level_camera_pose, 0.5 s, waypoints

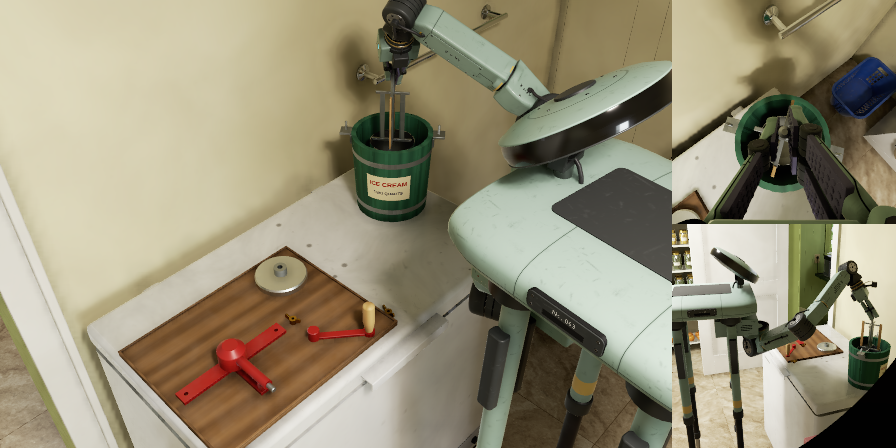R 101 702 1435, -5 83 55, 100 -1 10, 9. Base. Camera 1067, -3 62 78, 100 4 0
R525676609495583555600499510009 B500500500

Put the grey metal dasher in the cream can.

R526701609495583555600499510000
